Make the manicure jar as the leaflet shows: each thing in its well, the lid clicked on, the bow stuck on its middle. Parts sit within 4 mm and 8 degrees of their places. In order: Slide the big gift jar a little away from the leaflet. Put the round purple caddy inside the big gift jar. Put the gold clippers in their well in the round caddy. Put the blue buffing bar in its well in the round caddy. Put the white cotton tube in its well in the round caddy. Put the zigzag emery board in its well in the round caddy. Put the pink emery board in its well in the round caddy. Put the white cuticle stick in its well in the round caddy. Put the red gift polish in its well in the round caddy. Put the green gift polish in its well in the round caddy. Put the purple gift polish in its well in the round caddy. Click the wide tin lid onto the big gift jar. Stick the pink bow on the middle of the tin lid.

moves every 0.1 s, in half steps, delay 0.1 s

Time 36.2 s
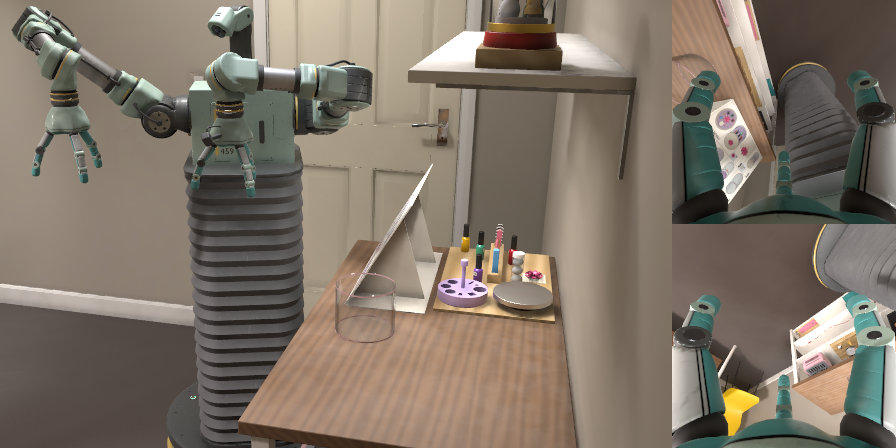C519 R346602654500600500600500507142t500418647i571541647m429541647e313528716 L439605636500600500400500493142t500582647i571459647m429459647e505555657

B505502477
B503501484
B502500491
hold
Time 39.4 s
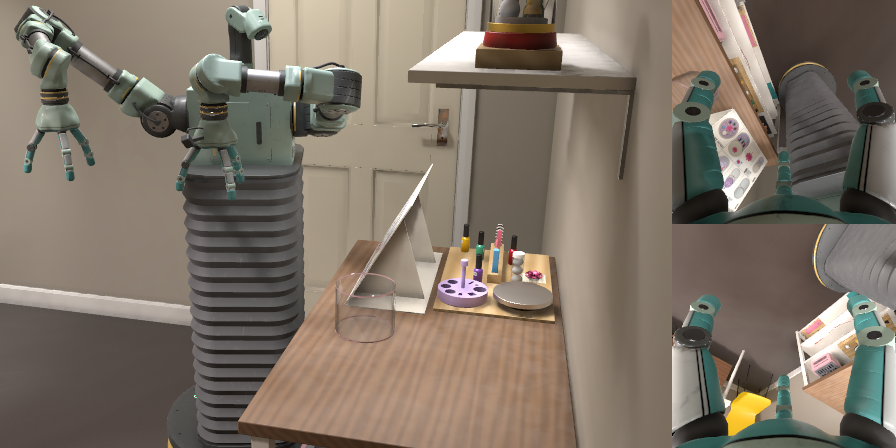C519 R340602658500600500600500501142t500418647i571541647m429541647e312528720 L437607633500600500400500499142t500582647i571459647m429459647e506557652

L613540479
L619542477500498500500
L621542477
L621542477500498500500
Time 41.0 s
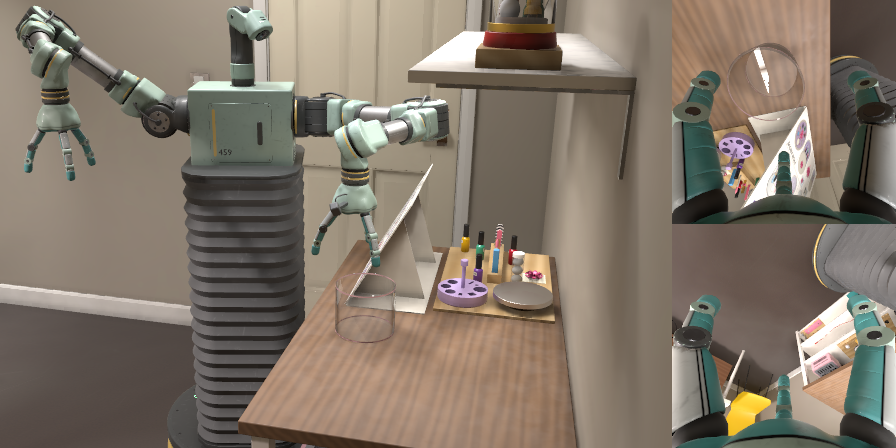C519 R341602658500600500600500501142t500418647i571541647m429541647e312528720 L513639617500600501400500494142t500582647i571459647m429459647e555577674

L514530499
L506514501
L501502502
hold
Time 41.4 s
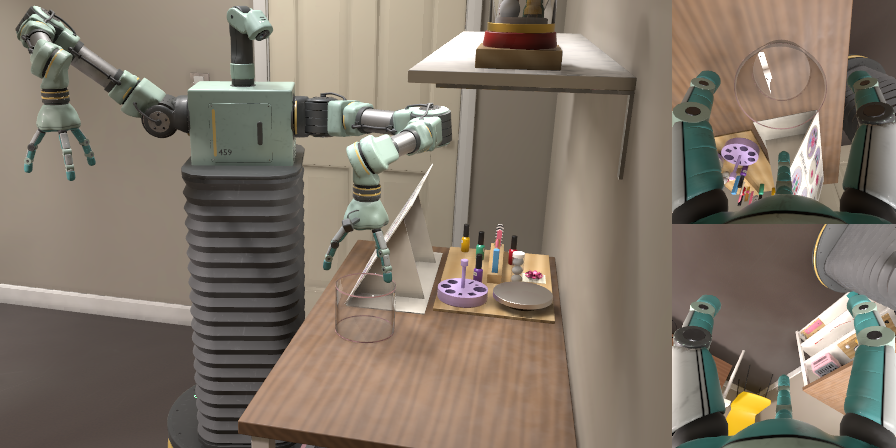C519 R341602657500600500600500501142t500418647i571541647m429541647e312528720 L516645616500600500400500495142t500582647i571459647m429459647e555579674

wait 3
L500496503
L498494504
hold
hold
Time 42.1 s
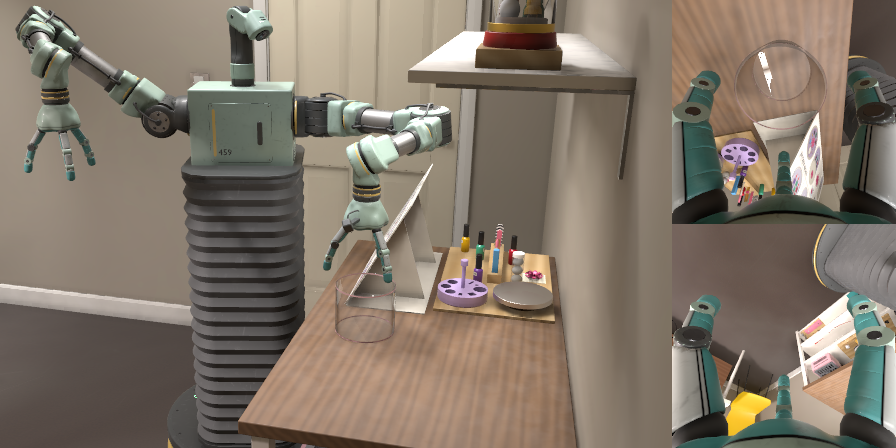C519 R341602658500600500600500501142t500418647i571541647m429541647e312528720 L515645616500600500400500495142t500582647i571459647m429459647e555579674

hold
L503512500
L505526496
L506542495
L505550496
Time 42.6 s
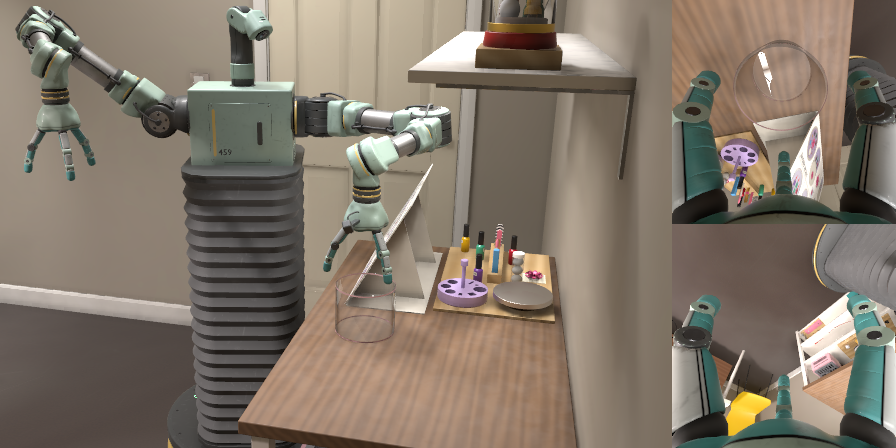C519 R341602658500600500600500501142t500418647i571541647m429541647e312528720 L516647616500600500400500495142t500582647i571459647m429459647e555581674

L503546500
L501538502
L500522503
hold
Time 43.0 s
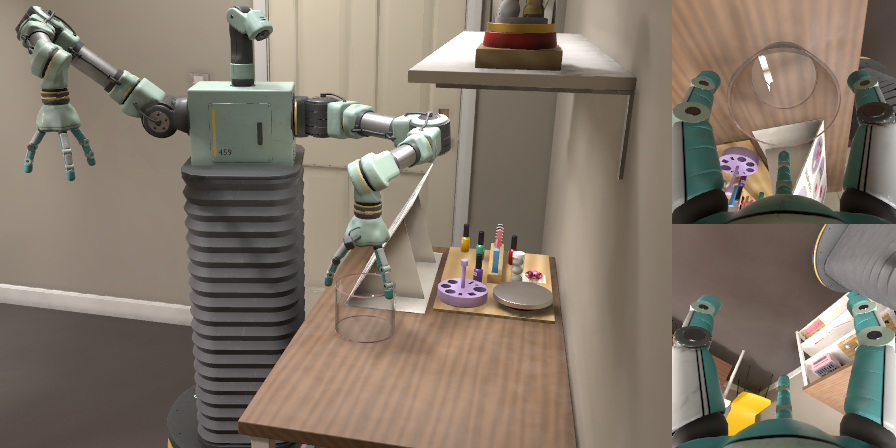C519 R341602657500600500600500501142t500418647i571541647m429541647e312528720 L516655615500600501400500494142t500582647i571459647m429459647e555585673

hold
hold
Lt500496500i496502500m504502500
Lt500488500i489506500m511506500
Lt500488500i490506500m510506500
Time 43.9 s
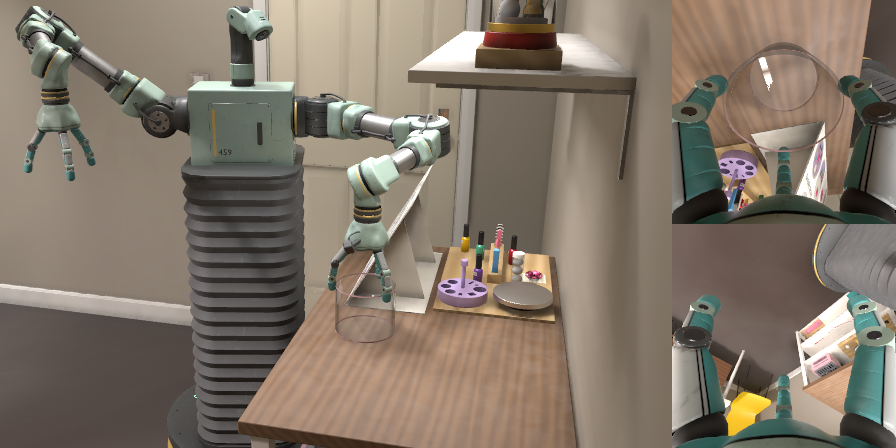C519 R341602658500600500600500501142t500418647i571541647m429541647e312528720 L516656615500600500400500495127t500572648i562464648m440465648e555585673

Li466520501m532518500
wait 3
L497490492i467520501
L490482480
L484482462
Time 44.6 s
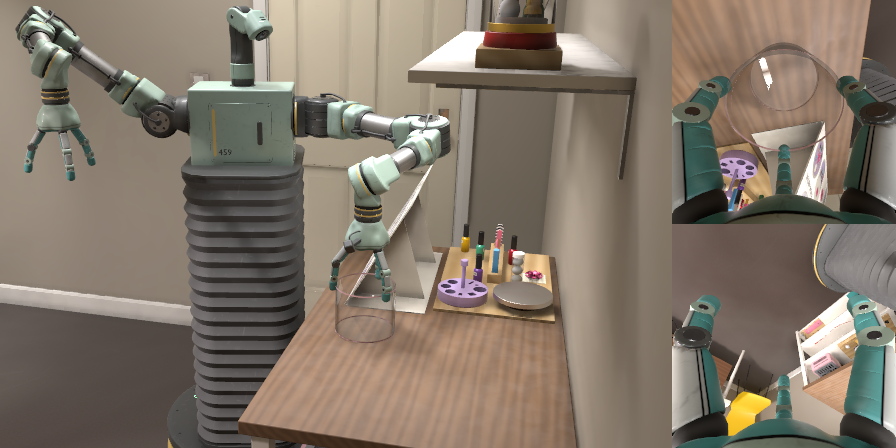C519 R341602658500600500600500501142t500418647i571541647m429541647e312528720 L516655615500600501400500495125t500571648i561464648m441466649e554585672

L478486451
L480494457497500500500
L484504469
L492504486
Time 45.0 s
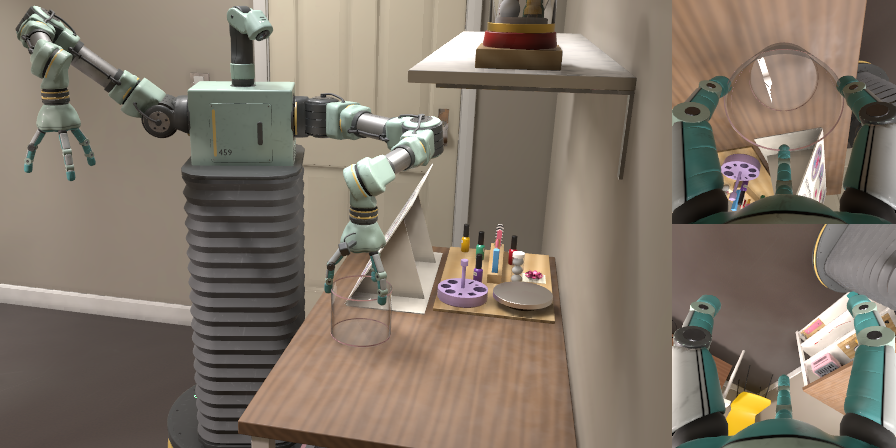C519 R341602657500600500600500501142t500418647i571541647m429541647e312528721 L513655607500600500400500495125t500571648i561464648m441466649e548585667

hold
hold
Li467521501
hold
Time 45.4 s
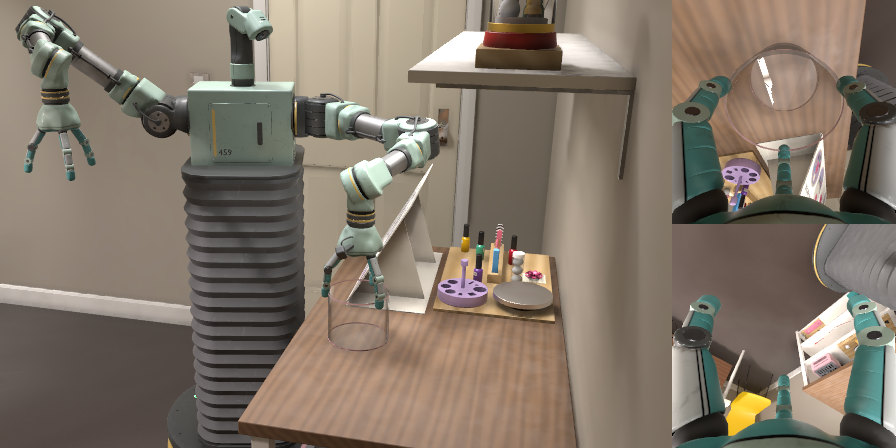C519 R341602658500600500600500501142t500418647i571541647m429541647e312528721 L512656606500600500400500495125t500571648i561464648m441466649e547585667

hold
L500500503t500488502i484511503m516509502
Lt500501500i499500500m500501500
Lt500502500i501499500m499499500
Lt500503500i502499500m498499500
Lt500503500i503499501m497499501
Lt500507499i505497500m494497500
Li505497499m494496499
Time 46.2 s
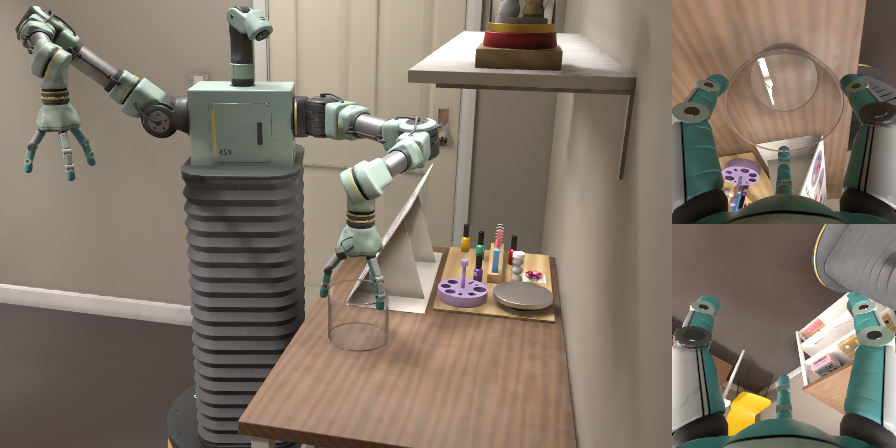C519 R341602658500600500600500501142t500418647i571541647m429541647e312528720 L512656606500600500400500495134t500576648i566462648m437464649e547586666

Lt500504499m495497498
Li502499499m496498498
Lt500501500
hold
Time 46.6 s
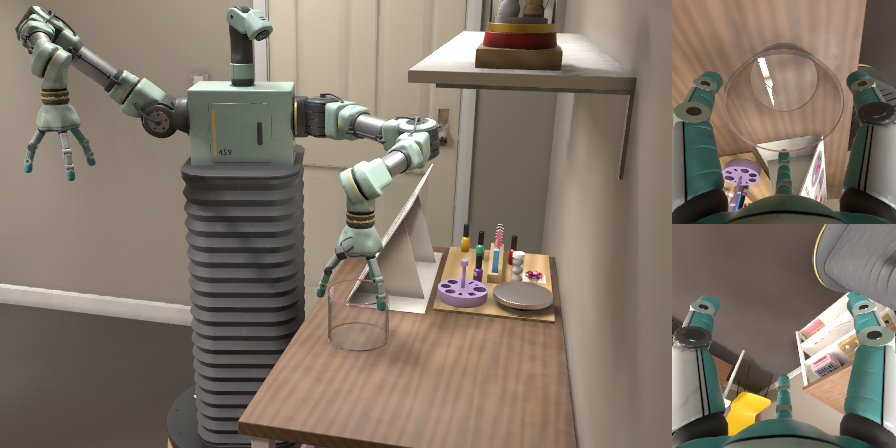C519 R341602658500600500600500501142t500418647i571541647m429541647e312528720 L512656606500600500400500495142t500581647i570460647m430460647e547586666

Lm499499500
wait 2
L501478502
L504456502
L516430501
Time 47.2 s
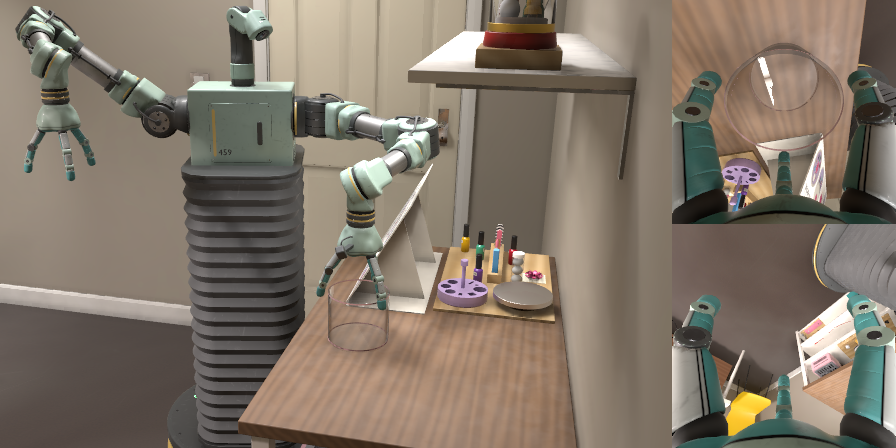C519 R341602657500600500600500501142t500418647i571541647m429541647e312528720 L513653605500600500400500495142t500582647i570459647m429459647e547584667

L534420499
L569438495
L600464492
L622486492
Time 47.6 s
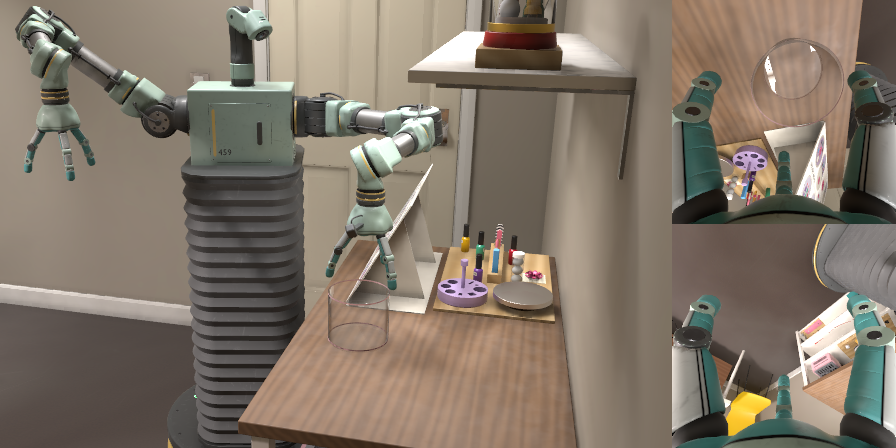C519 R341602658500600500600500501142t500418647i571541647m429541647e312528720 L522643604500600500400500495142t500582647i570459647m429459647e550578669

L630494496
L631494510
L628494525
L623494542
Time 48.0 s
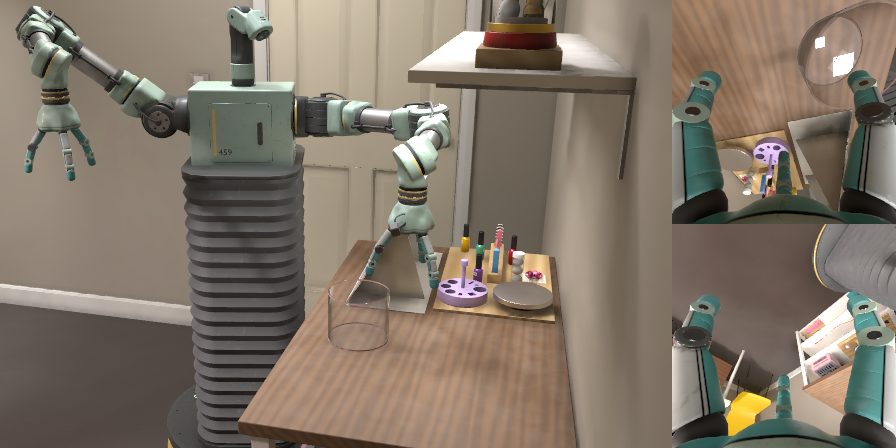C519 R341602657500600500600500501142t500418647i571541647m429541647e312528720 L544642605500600500400500495142t500582647i570459647m429459647e556578675

L620494554
L616496562
L611496569
L602496570
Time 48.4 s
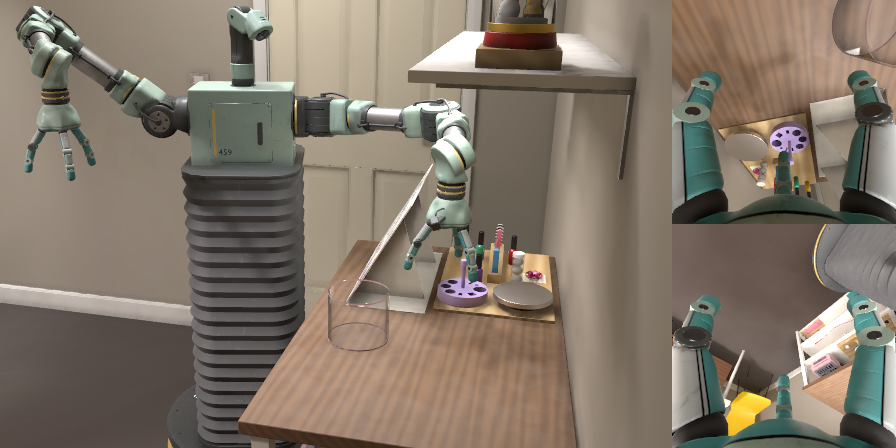C519 R341602658500600500600500501142t500418647i571541647m429541647e312528720 L564642614500600500400500495142t500582647i570459647m429459647e564578685

L591496569
L572496558
L553496545
L528496526
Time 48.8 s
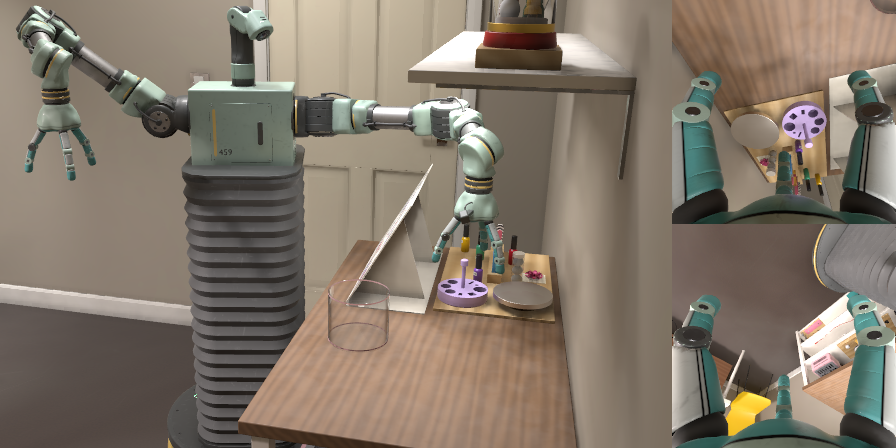C519 R341602658500600500600500501142t500418647i571541647m429541647e312528720 L578642624500600499400500495142t500582647i570459647m429459647e570578695

hold
L501496504
hold
hold
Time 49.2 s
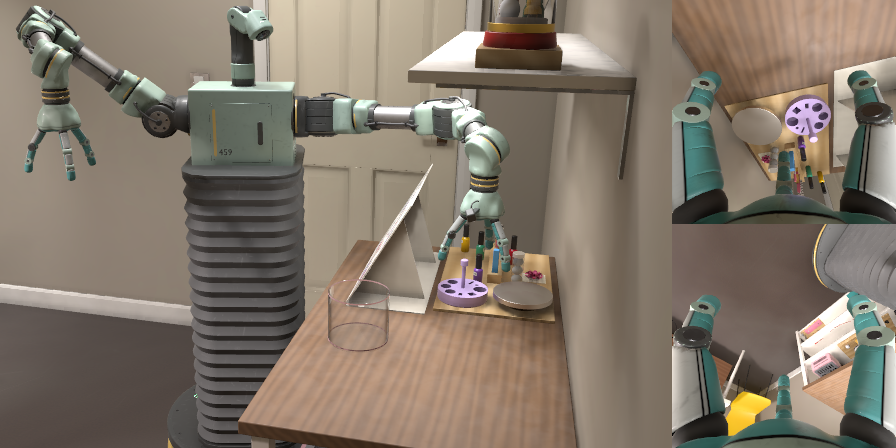C519 R341602657500600500600500501142t500418647i571541647m429541647e312528720 L579642626500600500400500495142t500582647i570459647m429459647e571578696

hold
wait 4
L495498526t500491500i493504500m507504500
L494500555500498500500t500488500i490506500m511506500
L495502592500496500500t500489500i490505500
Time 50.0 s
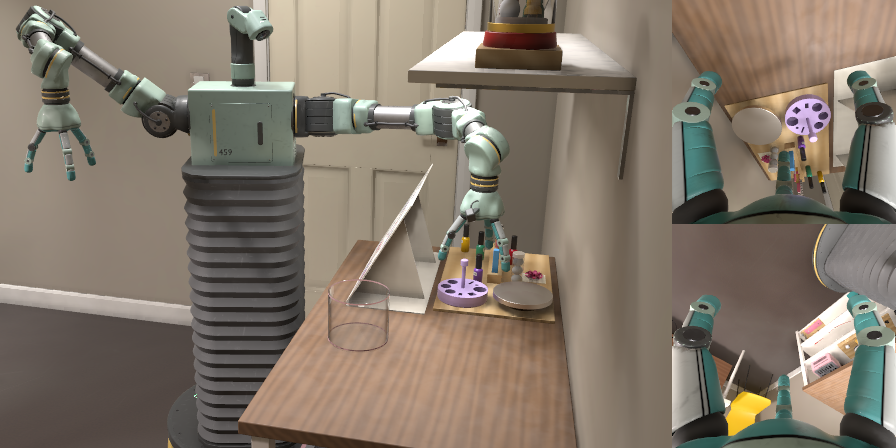C519 R341602657500600500600500501142t500418647i571541647m429541647e312528720 L579642627500600500400500495138t500577647i566462647m433462647e573578700

L493506616500496500500t500492499i491505499m509505499
L492510627500496500500t500494500i491505500m509505500
L490512621500496500500t500495500i491506500m510506500
L490520596501496502500t500494500i490506500m510506500
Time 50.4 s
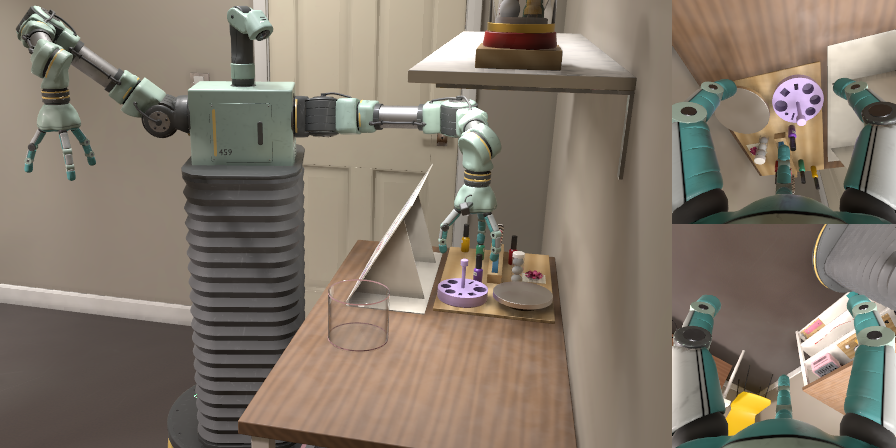C519 R341602658500600500600500501142t500418647i571541647m429541647e312528720 L578643646500600499400500492112t500566647i554469647m445468647e579582719

L493526563t500493500i490506500m510506500
L496522534t500492500i490506500m510506500
Lt500492500i490506500m510506500
L499502506t500492500i490506500m510506500
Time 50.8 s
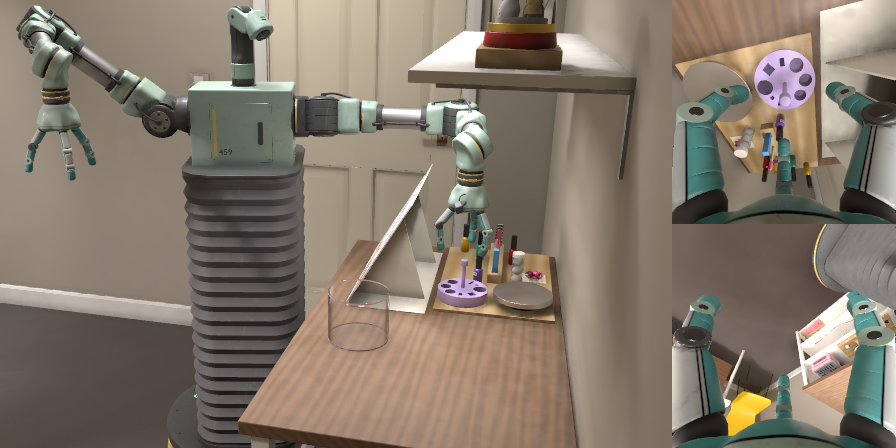C519 R341602658500600500600500501142t500418647i571541647m429541647e312528720 L577648656500600500400500491087t500557647i542476647m457475647e581584727

Lt500491500i490506500m510506500
Lt500491500i489506500m511506500
Lt500489500i489506500m511506500
Lt500488500i494503500m510505500
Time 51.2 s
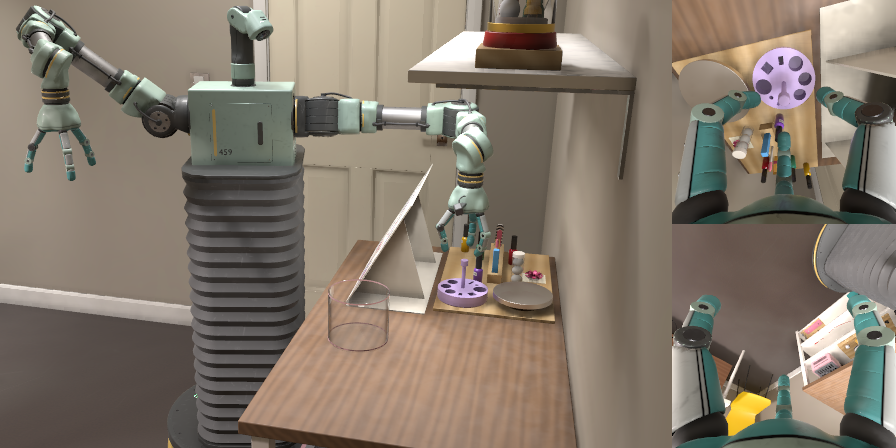C519 R341602658500600500600500501142t500418647i571541647m429541647e312528720 L577648657500600500400500491061t500546647i530483647m470482647e581584727

Lt500487500i495503500m505503500
Lt500487500i497502500m503502500
Lt500497499i495503499m504503499
Lt500492497i487508495m513507495
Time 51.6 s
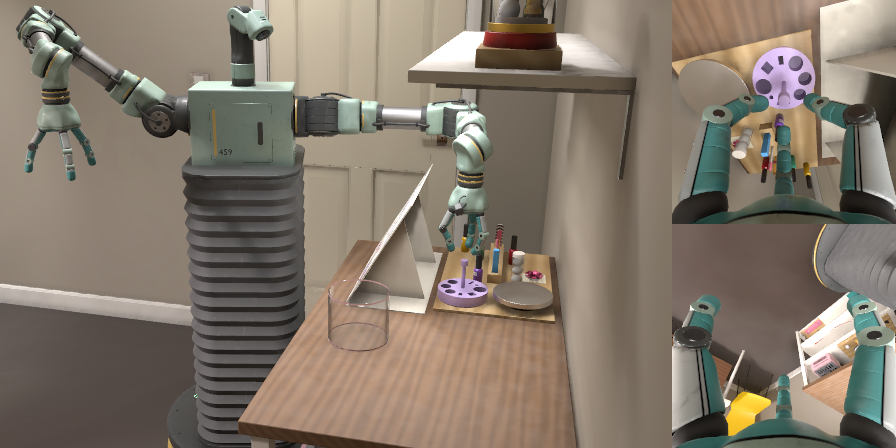C519 R341602658500600500600500501142t500418647i571541647m429541647e312528720 L577648657500600500400500491040t500530647i524486647m477486647e581584727

L497502502t500498499i498501499m502501499
L498520501t500491498i493504497m507504497
L498538501t500499501i506496502m493496502
L498548501t500501501m494497502
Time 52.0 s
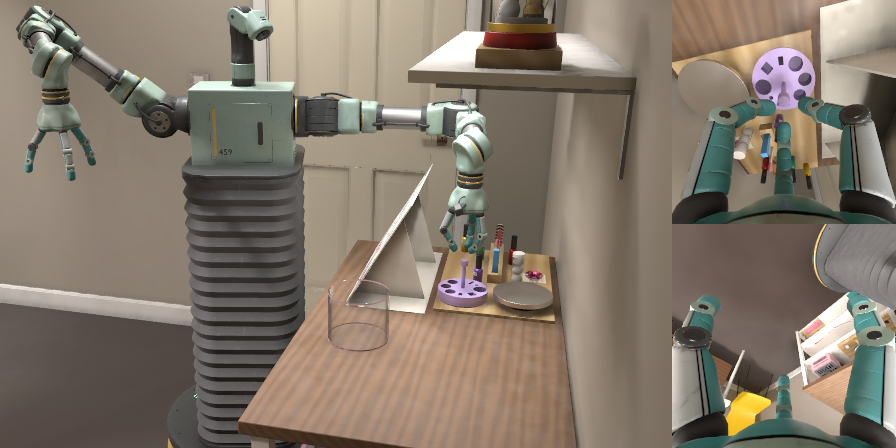C519 R341602658500600500600500501142t500418647i571541647m429541647e312528720 L577650656500600500400500491025t500524645i516491644m484491644e581585727

L498542501t500502501
L500526503t500501501
L500510503
hold
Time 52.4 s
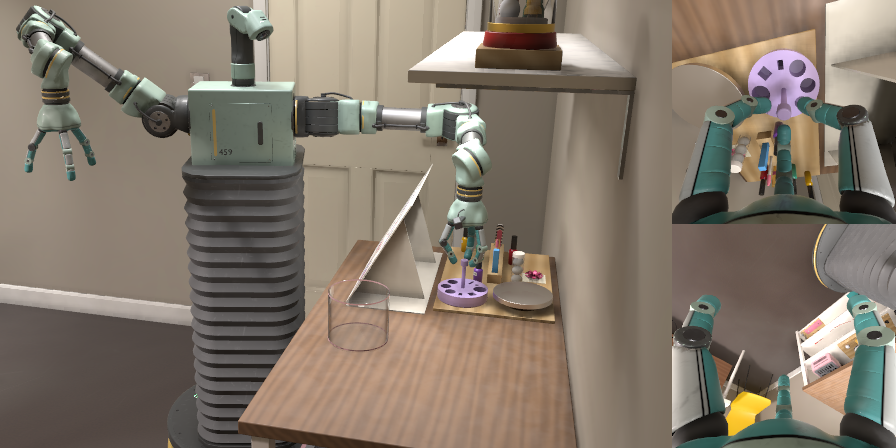C519 R341602657500600500600500501142t500418647i571541647m429541647e312528720 L577657656500600500400500491036t500526646i522487646m478487646e581585726

hold
Lt500498500i500501500m501500500
Lt500495500i497502500m504502500
Lt500495500
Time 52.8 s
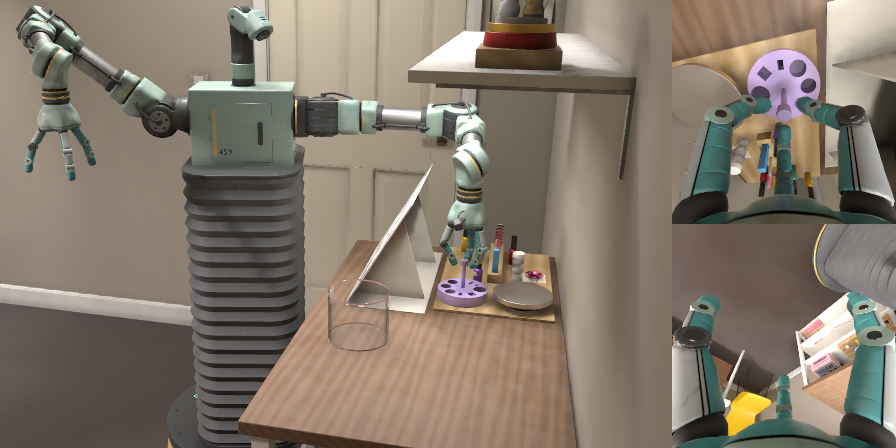C519 R341602658500600500600500501142t500418647i571541647m429541647e312528720 L577657657500600500400500491033t500524647i522488646m479488646e581585726

Lt500495500i497502500m504502500
Lt500495500i496502500m504502500
Lt500495500m504502500
Lt500495500i496502500m504502500
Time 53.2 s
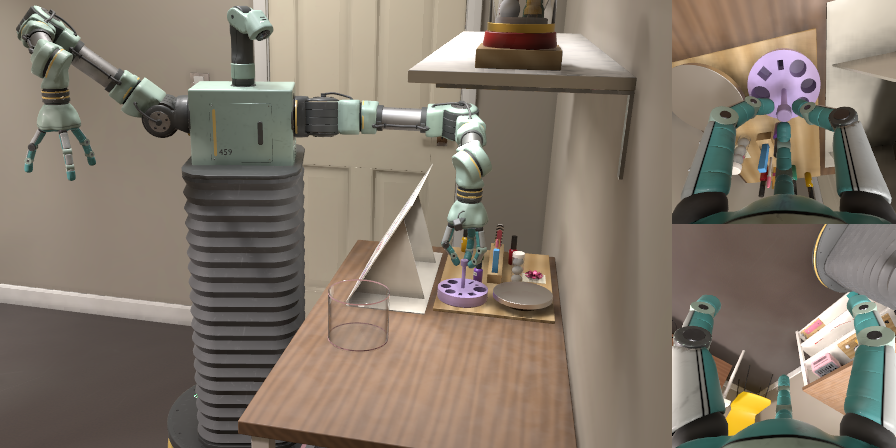C519 R341602658500600500600500501142t500418647i571541647m429541647e312528720 L577657657500600500400500491022t500518647i517490646m483490646e581585726

Lt500495500i496502500m504503500
Lt500499500m504503500
Lt500501500i496502500m504503500
L498498501t500499500i499500500m501501500
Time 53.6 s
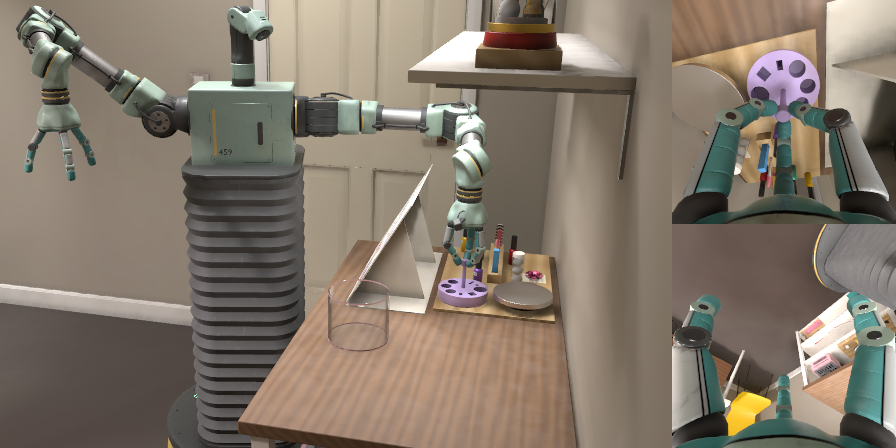C519 R341602658500600500600500501142t500418647i571541647m429541647e312528720 L577657657500600500400500491016t500516647i514492647m487493647e581585726

Lt500491496i491505495m509505495
Lt500484492i484509490m517509489
Lt500482490i479512486m521512485
Li480512487
hold
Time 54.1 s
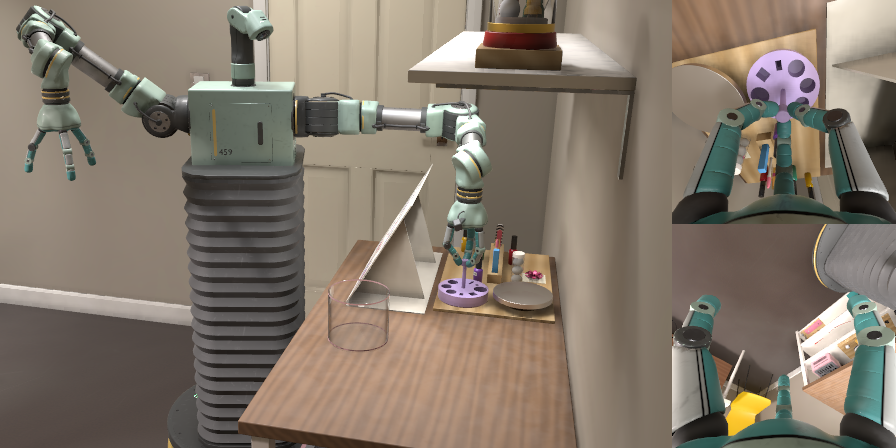C519 R341602658500600500600500501142t500418647i571541647m429541647e312528720 L577657656500600500400500491012t500513646i513492646m488493646e581585726

Lm520511487
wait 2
L498476501
L498454501
L498420501499500498500
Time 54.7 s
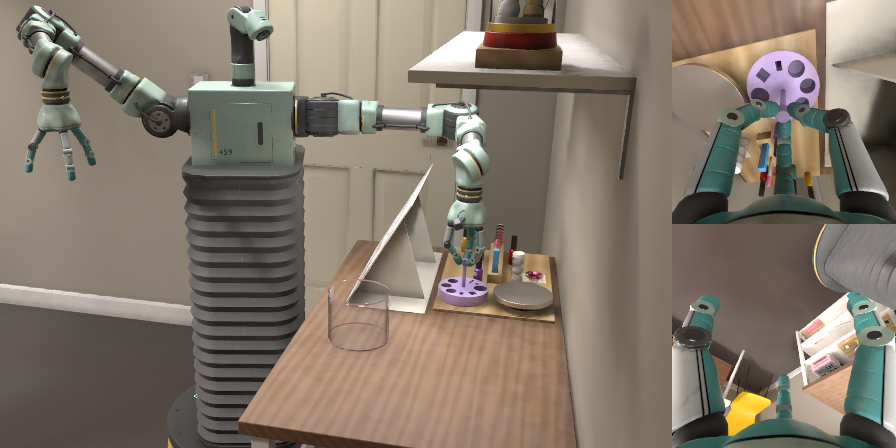C519 R341602658500600500600500501142t500418647i571541647m429541647e312528720 L577654656500600500400500491011t500513646i513492646m488493646e581585726

L498396504
L498374501
L496368495
L488388464
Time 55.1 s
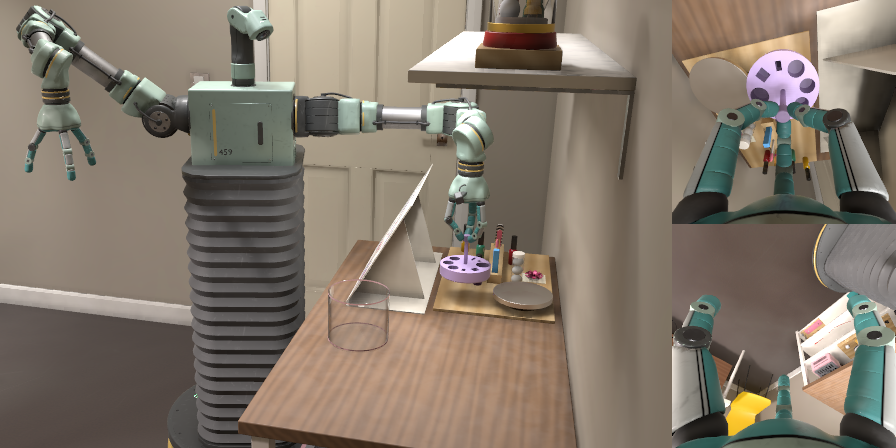C519 R341602658500600500600500501142t500418647i571541647m429541647e312528720 L577636656500600499400500491011t500513646i513492646m488493646e581583727

L477420427501498502500e481454413
L466456393503496500500e471456384
L461478374e460460372
L457492369499496498500e452472368
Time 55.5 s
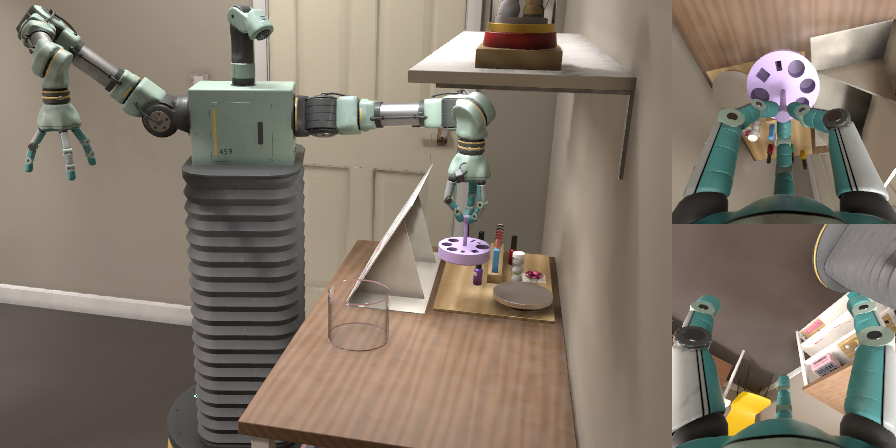C519 R341602657500600500600500501142t500418647i571541647m429541647e312528720 L573626641500600501401500489011t500513646i513492646m488493646e577576710

L452496368499496498500
L439496378497494500500
L423496387
L406496404497494500500
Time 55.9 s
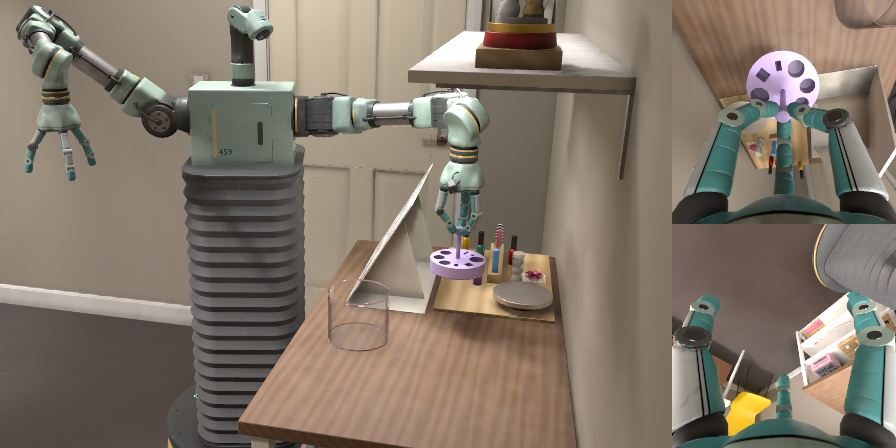C519 R341602657500600500600500501142t500418647i571541647m429541647e312528720 L564626619500600500401500486011t500513646i513492646m488493646e567573690

L388496420
L373496443499494498500i480511487m520510487
L365496462
L361496480500494500500
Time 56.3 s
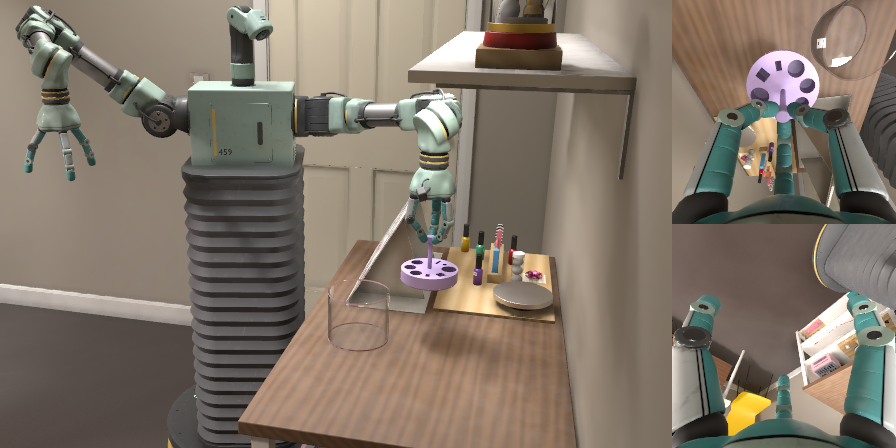C519 R341602657500600500600500501142t500418647i571541647m429541647e312528720 L544626607500600500401500483011t500513646i513492646m489493646e557572677

L360496492
L365496498498496501500
L376500499
L403510499
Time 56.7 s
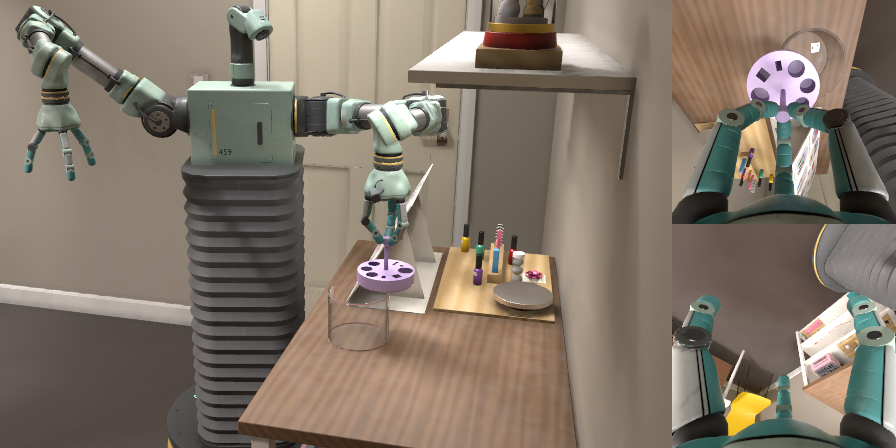C519 R341602658500600500600500501142t500418647i571541647m429541647e312528720 L521626606500600500402500481011t500513646i513492646m489493646e550572670

L436518502501498502500
L467516503
L487508503
hold
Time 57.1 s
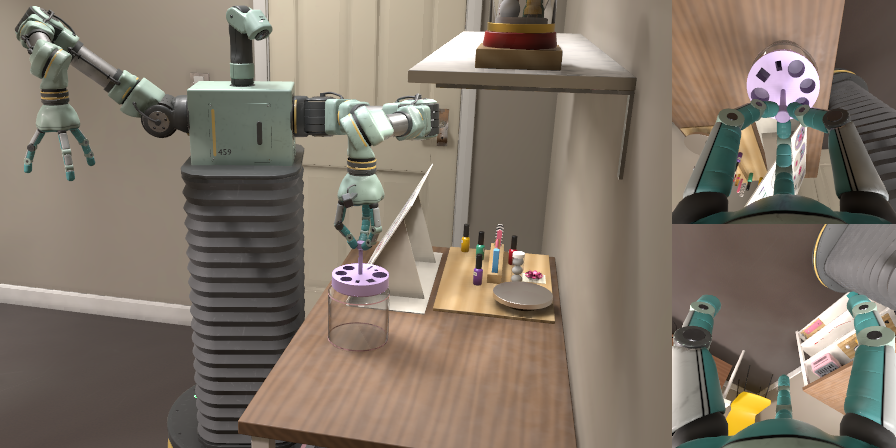C519 R341602657500600500600500501142t500418647i571541647m429541647e312528720 L512629605500600500402500480011t500513646i513492646m489493646e547574667

hold
hold
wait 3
L504498502
hold
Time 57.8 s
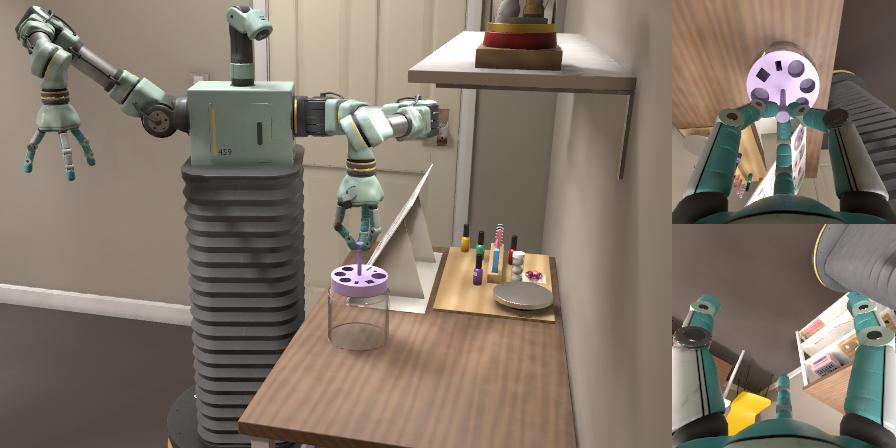C519 R341602657500600500600500501142t500418647i571541647m429541647e312528720 L512629605500600500402500480011t500513646i513492646m489493646e547574667

Li479511487m520509487
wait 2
L500498503
L498500504497502500500
L498502504497504500500
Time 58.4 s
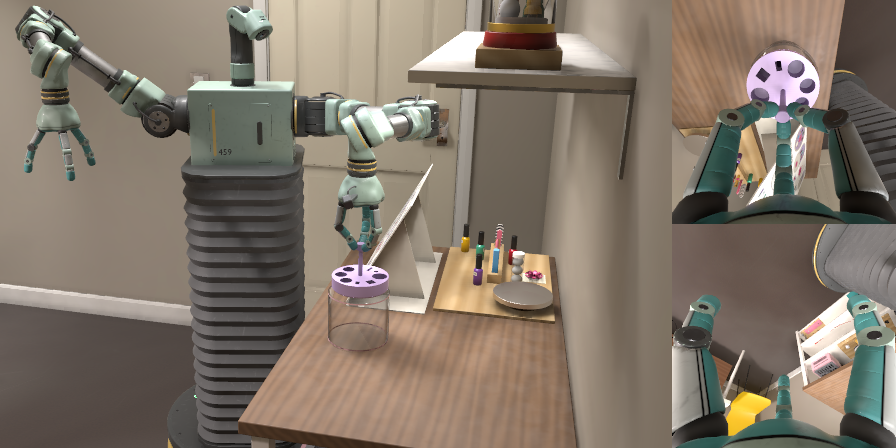C519 R341602658500600500600500501142t500418647i571541647m429541647e312528720 L512629605500600500402500481011t500512646i513492646m489493646e547574667

L499504506497506500500
L499504506
L500506503
L500508503
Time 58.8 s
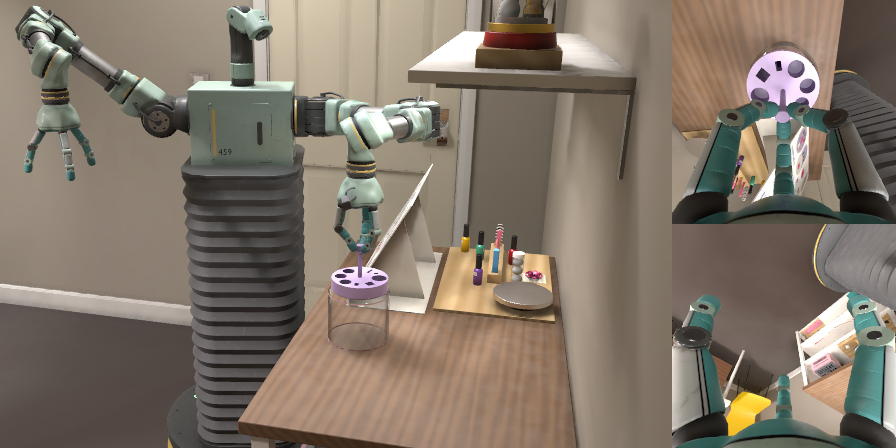C519 R341602658500600500600500501142t500418647i571541647m429541647e312528720 L512630606500600499401500483011t500512646i513492646m489493646e548575668

L500510503
L500510503
hold
hold
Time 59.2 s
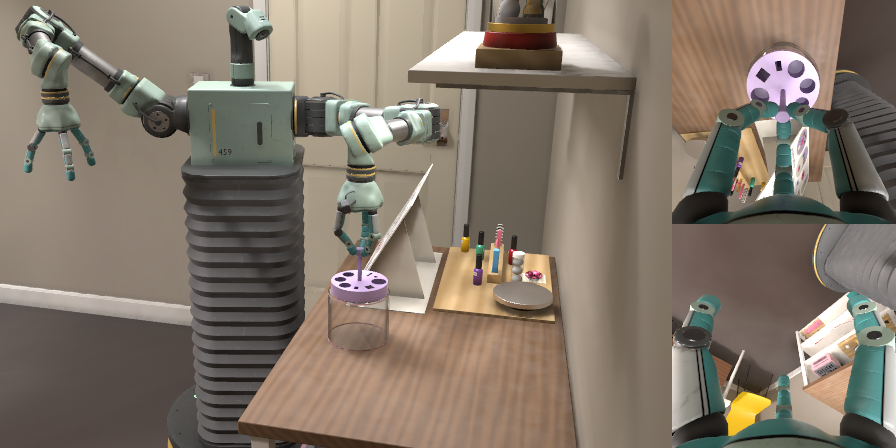C519 R341602657500600500600500501142t500418647i571541647m429541647e312528720 L512632606500600499401500483011t500512646i513492646m488493646e548576668

hold
hold
L500516503
L500536503
L500558503
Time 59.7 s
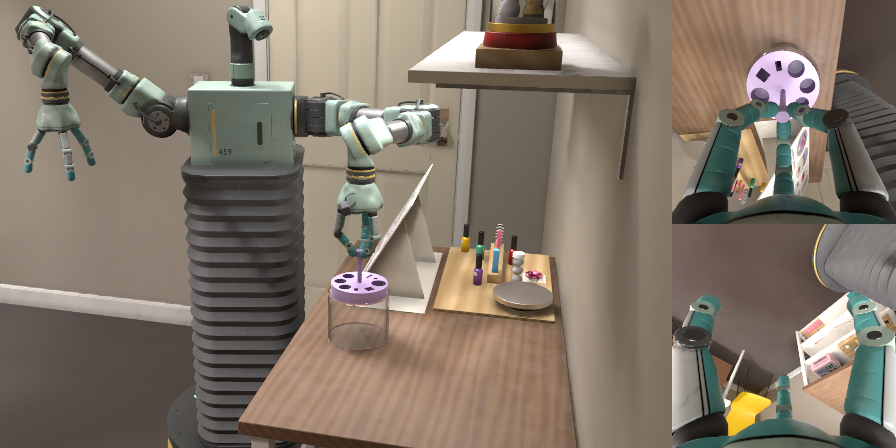C519 R341602658500600500600500501142t500418647i571541647m429541647e312528720 L512635606500600499401500483011t500512646i513492646m488493646e548578667

L501568502
L501576502
L501576502
L500570503
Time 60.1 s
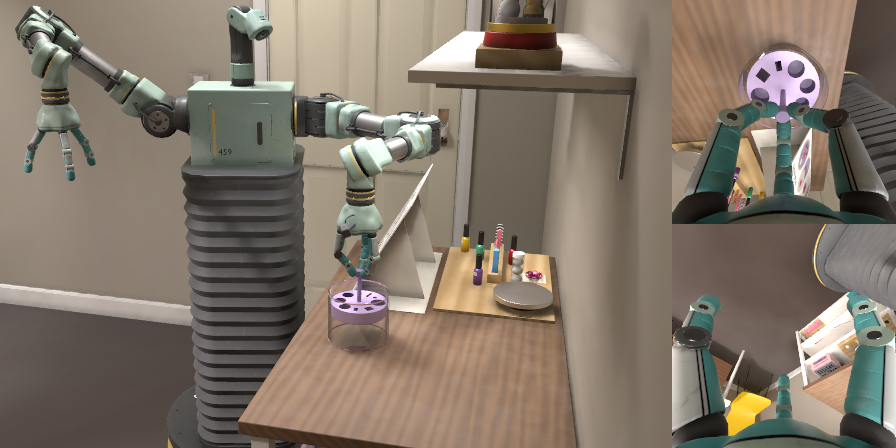C519 R341602657500600500600500501142t500418647i571541647m429541647e312528720 L512647606500600499401500483011t500512646i513492646m488493646e548585667

L500562503
L500546503i479510487m521509488
L501532504
hold
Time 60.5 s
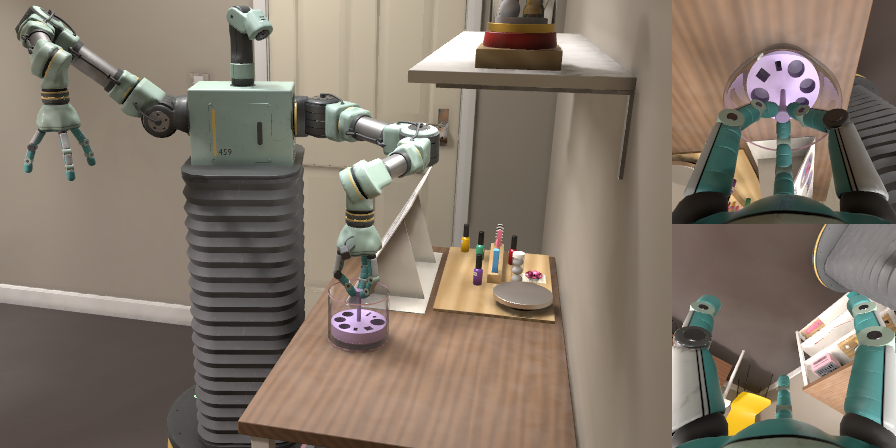C519 R341602658500600500600500501142t500418647i571541647m429541647e312528720 L512657606500600499401500483011t500512646i512491646m488492646e548590667

hold
L501498502
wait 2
L500498503
hold
Lt500488494i484509490m517507490
Lt500496498i494503497m506502497
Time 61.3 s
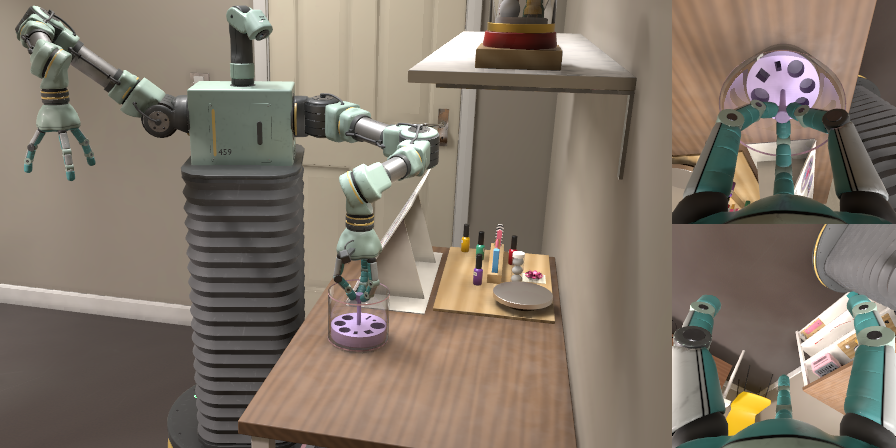C519 R341602658500600500600500501142t500418647i571541647m429541647e312528720 L512658606500600499401500483012t500512646i513491646m488492646e548590667

Lt500501500i501500500m499500500
Lt500502500i501499500m498499500
Lt500503500i502498500m497498500
Lt500504500i503498500m497498500
Lt500509500i508496500m493496500
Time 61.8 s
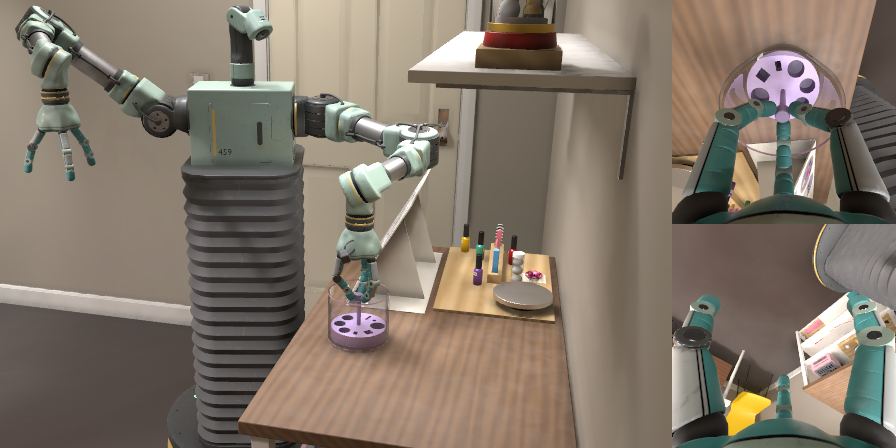C519 R341602658500600500600500501142t500418647i571541647m429541647e312528720 L512658606500600499401500483019t500516646i516489646m485491646e548590667

Lt500508500i506498500
Lt500506500m495498500
hold
hold
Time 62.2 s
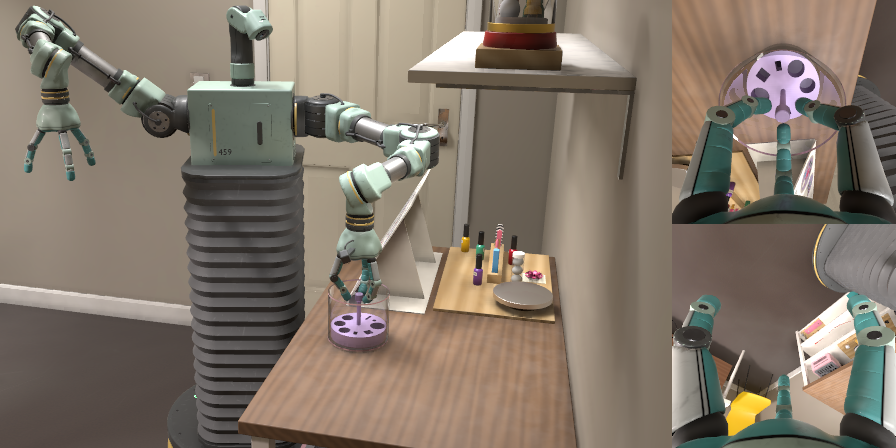C519 R341602658500600500600500501142t500418647i571541647m429541647e312528720 L512658606500600499401500483033t500525646i521487646m479488646e548590667

hold
L501478502e497500500
L505458504e503486500
L529436508
L557432515500498500500
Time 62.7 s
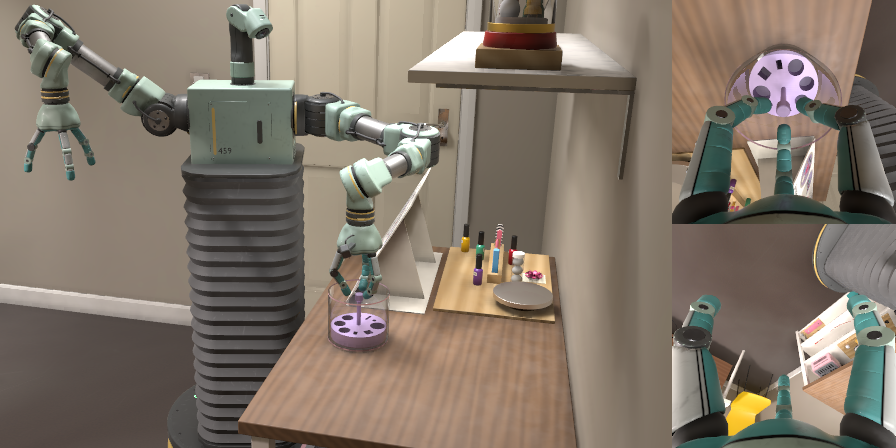C519 R341603658500600500600500501142t500418647i571541647m429541647e312528720 L513653606500600499401500483033t500525646i521487646m479488646e549588668

L590442522500486500500
L614466526500470500500
L622490527500448500500
L618496525500432500500
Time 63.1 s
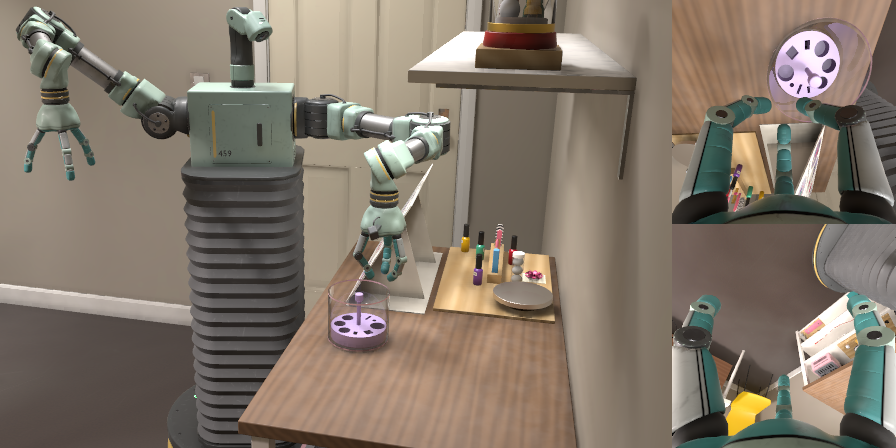C519 R341602658500600500600500501142t500418647i571541647m429541647e312528721 L530646609500600499405500469033t500525646i521487646m479488646e557584676

L608498526500422500500
L601498523500418500500
L593498522500416500500
L589498520501416502500
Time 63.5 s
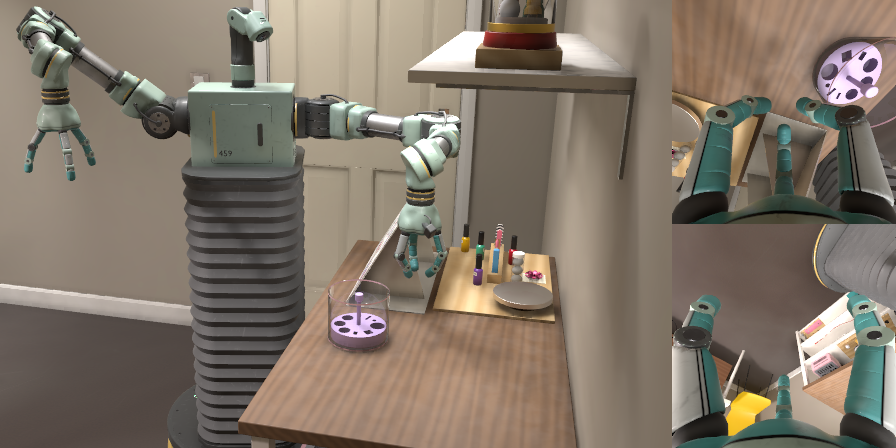C519 R341602658500600500600500501142t500418647i571541647m429541647e312528721 L548646613500600499429499429033t500525646i521487646m479488646e563585683

L585498523501416502500
L581498523500416500500
L580496525500416500500
L575496526500416500500
